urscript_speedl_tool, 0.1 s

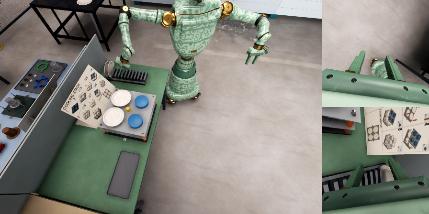R -369 929 848, -57 80 -19, -81 -58 1, 62. L 703 910 909, -5 96 -26, -98 -9 -16, 50. Base. Camera 1127, -2 87 49, 100 2 0

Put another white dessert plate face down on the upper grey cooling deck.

speedl(in_tool([-0.156, 0.095, 0.028, 0.66, -0.17, 0.30]), a=5) # right
rq_move(111) # right
speedl(in_tool([0.000, 0.000, 0.000, 0.00, 0.00, 0.00]), a=5) # left
rq_move(138) # left
set_base([0.000, 0.000, 0.00])
